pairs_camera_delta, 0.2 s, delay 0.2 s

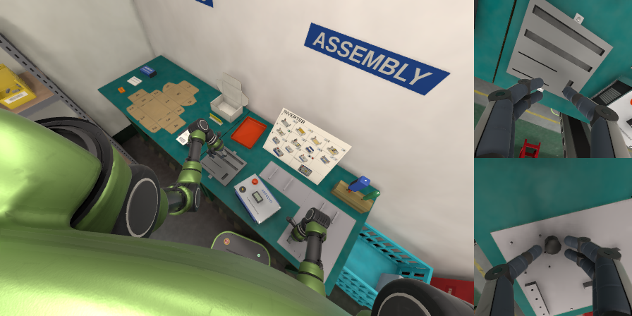R 301 393 909, 8 42 90, 74 -64 22, 34, tips 0 -26 145, 12 25 146, -12 25 146. L -111 -12 998, 1 49 87, 95 27 -16, 30, tips 0 24 146, 12 -23 146, -12 -23 146. Base. Camera 1015, 0 -49 -87

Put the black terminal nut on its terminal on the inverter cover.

R: position x=+0 y=+6 z=+10 rotation rx=+0.0 ry=-0.2 rz=-0.3 grip=-2 thumb thumb_x=+0 thumb_y=+0 thumb_z=+1 index index_x=+0 index_y=-2 index_z=+0 middle middle_x=+0 middle_y=+0 middle_z=+0 | L: position x=+0 y=+0 z=+0 grip=+1 thumb thumb_x=+0 thumb_y=+0 thumb_z=-1 index index_x=+0 index_y=+0 index_z=+0 middle middle_x=+0 middle_y=+0 middle_z=+0 | base forward=+0 left=+0 turn_left=+0.0
